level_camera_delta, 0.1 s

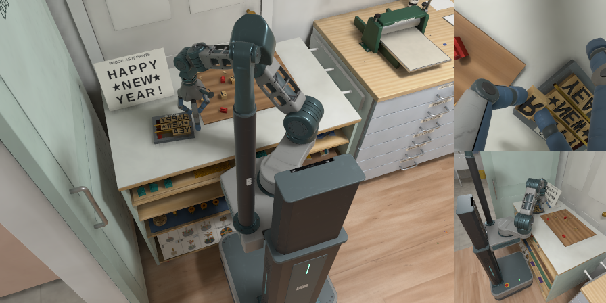R -187 1126 1112, 1 100 1, -98 1 -19, 18, tips 0 -18 156, 97 0 156, 0 19 157, -109 0 150. Base. Camera 1206, -4 78 62, 100 5 0

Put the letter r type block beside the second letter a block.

R440501467500501501485t500513494i500500500m500479488r500500500 B500500500
